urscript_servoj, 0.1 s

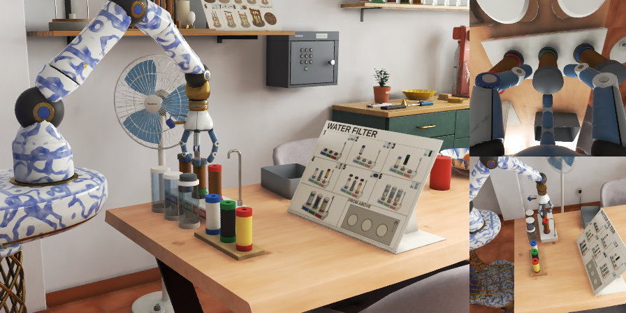R joints 15 37 21 97 -17 49 -32, 548 4 154, 0 0 -100, 70 71 0, 54, tips 0 -35 146, 30 17 146, -30 17 147. Torso joints 545. Base. Camera -535 -1350 519, 66 73 -20, 74 -67 0
servoj([0.2604, 0.6515, 0.3675, 1.6934, -0.2961, 0.8547, -0.5609])
rq_move(159)
set_thumb([0.000, -0.035, 0.146])
set_index([0.030, 0.017, 0.146])
set_middle([-0.030, 0.017, 0.147])
set_torso([0.545])
set_base([0.000, 0.000, 0.0000])

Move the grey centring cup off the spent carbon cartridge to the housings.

servoj([0.2615, 0.6526, 0.3692, 1.6929, -0.2980, 0.8549, -0.5681])
rq_move(173)
set_thumb([0.000, -0.030, 0.146])
set_index([0.026, 0.015, 0.146])
set_middle([-0.026, 0.015, 0.147])
